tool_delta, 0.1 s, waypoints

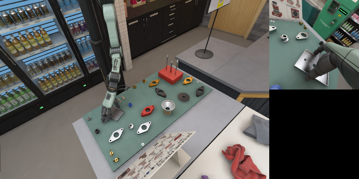R -230 813 568, 6 100 -2, -54 2 -84, 112, tips 21 10 153, 32 115 151, 5 166 137, -16 115 147. Base. Camera 1685, -7 72 69, 100 10 0

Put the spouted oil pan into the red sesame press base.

R499502498498500499485t498534498i500481502m501499500r500494501 B500500500
